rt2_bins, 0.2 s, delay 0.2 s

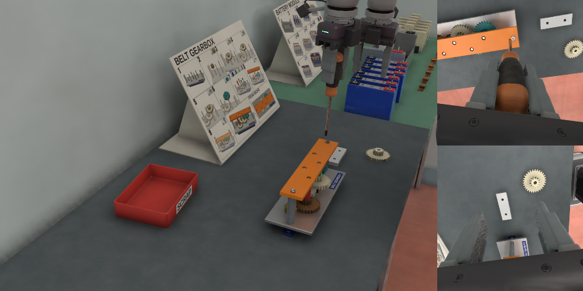R 346 -278 1081, 1 0 -100, -100 0 -1, 60. L 388 -60 1127, 0 0 -100, -34 -94 0, 30. Base. Camera 127 1055 1541, 38 -79 -47, -90 -45 2

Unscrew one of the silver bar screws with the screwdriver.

0 128 128 128 128 128 128 91 127 126 125 128 128 127 199 128 128 128
